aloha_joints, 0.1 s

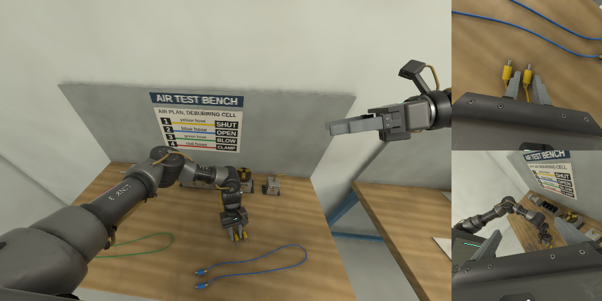R joints 77 60 -31 123 -66 29 -57, 455 -203 547, 21 88 -44, 82 -40 -41, 110. L joints 73 0 -115 74 -58 16 -171, 392 -7 16, -41 -17 -90, -38 92 0, 26. Torso joints 893. Base. Camera 134 9 737, 75 8 -66, 11 -99 0
[1.271, -0.005, -2.012, 1.297, -1.007, 0.274, -2.990, 0.24, 1.340, 1.043, -0.547, 2.139, -1.144, 0.509, -0.992, 1.00, 0.893, 0.000, 0.000, 0.000]

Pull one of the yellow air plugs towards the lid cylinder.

[1.273, -0.005, -2.011, 1.299, -1.008, 0.275, -2.989, 0.00, 1.341, 1.043, -0.547, 2.139, -1.144, 0.509, -0.991, 1.00, 0.893, 0.000, 0.000, 0.000]
